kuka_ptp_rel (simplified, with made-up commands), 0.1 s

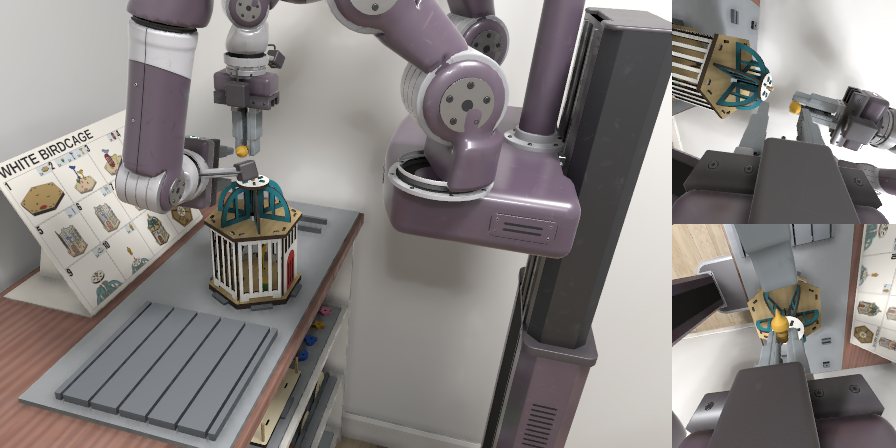R joints -32 16 31 91 0 42 -57, 397 22 306, 1 0 -100, 100 0 1, 12. L joints 22 44 22 104 -110 -78 99, 404 107 299, 7 -96 -27, 0 -27 96, 39. Torso joints 869. Base. Camera 29 847 625, 22 -86 -46, -96 -27 4

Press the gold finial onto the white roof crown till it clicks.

R: GRIP(0.1)
L: PTP_REL {A1 -0.23, A2 1.68, A3 -0.42, A4 -1.49, A5 -1.08, A6 -2.33, A7 1.08}
